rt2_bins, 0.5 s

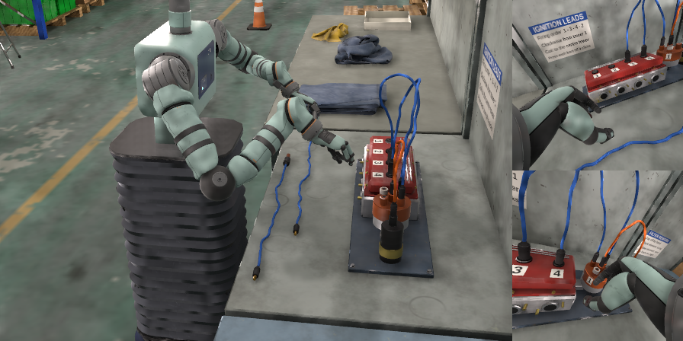R 509 -172 990, 33 26 -91, 82 -56 14, 13, tips 13 21 104, 13 58 105, 5 36 62. L 372 159 962, 9 -50 -86, -99 -14 -3, 21, tips 13 -16 104, 13 -62 105, 5 -37 62. Base. Camera 572 -1705 1729, -18 88 -45, 98 18 -4

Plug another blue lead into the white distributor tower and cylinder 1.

0 83 74 119 68 159 153 205 128 128 128 128 128 128 128 128 128 110 127 116 190 134 125 190 128 128 128 128 128 128 128 128 128 128 128 128
